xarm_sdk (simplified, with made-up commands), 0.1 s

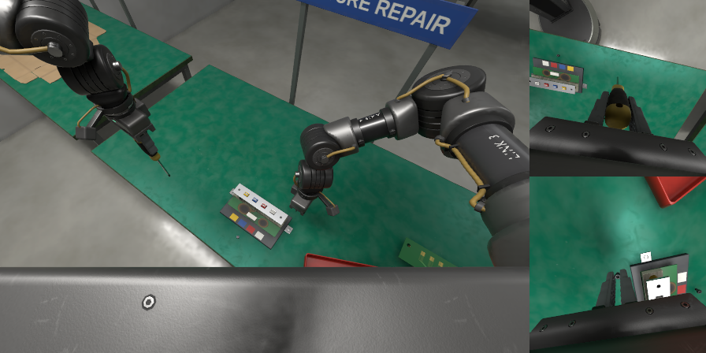R 392 -122 855, 0 0 -100, -81 59 0, 10. L 472 299 1074, -1 0 -100, 60 80 0, 32. Base. Head 0 60. Camera 117 -2 1528, 50 0 -87, 0 -100 0
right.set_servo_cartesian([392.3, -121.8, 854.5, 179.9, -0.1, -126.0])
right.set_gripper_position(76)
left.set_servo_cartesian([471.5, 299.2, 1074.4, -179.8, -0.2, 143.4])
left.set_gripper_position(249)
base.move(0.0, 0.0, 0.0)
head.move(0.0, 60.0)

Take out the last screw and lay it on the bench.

right.set_servo_cartesian([396.5, -128.7, 828.4, 180.1, 0.0, -126.0])
right.set_gripper_position(53)
left.set_servo_cartesian([471.2, 300.7, 1074.3, -179.7, -0.2, 143.4])
left.set_gripper_position(0)
base.move(0.1, 0.0, 0.0)
